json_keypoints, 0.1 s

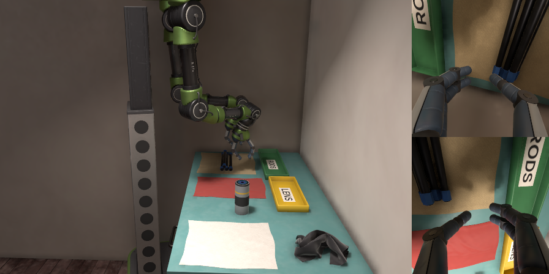R 389 -64 888, 19 -4 -98, 96 -18 19, 32, tips 0 -25 145, 12 24 147, -12 24 146. L 415 172 885, 20 -4 -98, -96 19 -20, 32, tips 0 25 145, 12 -24 146, -12 -24 147. Base. Camera -136 -1674 1491, 19 94 -28, 98 -20 -1
{"right": {"points": [366.2, -59.9, 1006.1, 364.1, -59.7, 883.4, 414.1, -69.0, 893.5], "thumb": [0.0, -25.0, 144.9], "index": [11.5, 24.3, 146.8], "middle": [-11.5, 23.7, 146.2]}, "left": {"points": [391.3, 176.1, 1002.7, 390.5, 176.6, 880.0, 440.1, 166.8, 890.4], "thumb": [0.0, 24.9, 145.0], "index": [11.5, -23.9, 146.4], "middle": [-11.5, -23.8, 146.7]}, "base": [0.0, 0.0, 0.000]}

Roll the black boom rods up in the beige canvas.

{"right": {"points": [406.7, -41.2, 979.8, 392.6, -37.4, 857.9, 443.3, -49.4, 862.9], "thumb": [0.0, -25.3, 145.0], "index": [11.5, 23.4, 146.3], "middle": [-11.5, 24.3, 146.3]}, "left": {"points": [448.6, 164.0, 981.6, 437.3, 167.0, 859.4, 487.1, 154.9, 865.5], "thumb": [0.0, 24.5, 145.0], "index": [11.5, -23.5, 146.3], "middle": [-11.5, -23.8, 146.6]}, "base": [0.0, -0.2, 0.000]}
